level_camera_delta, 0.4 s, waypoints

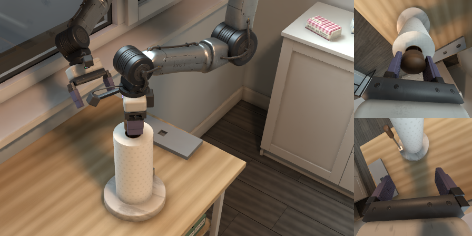R -196 822 1083, 40 74 -53, -80 0 -60, 94. L -73 774 919, 0 100 0, -15 0 99, 49. Base. Camera 1843, 3 63 77, 100 -5 0

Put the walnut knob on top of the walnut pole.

L500503500500546500494 B500500500
